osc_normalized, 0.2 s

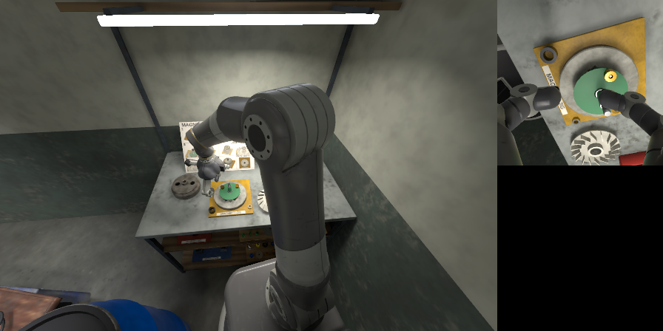R 520 170 146, 3 -1 -100, 89 -45 3, 41, tips 0 -33 158, 30 124 157, 0 31 160, -30 123 159. Camera 19 136 752, 69 -18 -70, -25 -97 0

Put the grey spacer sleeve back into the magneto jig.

[-0.087, 0.064, -0.023, 0.002, -0.002, 0.519, 0.46, 0.000, 0.000, 0.000, 0.000, 0.000, 0.000, 0.000, 0.000, 0.000, 0.000, 0.006, -0.010]
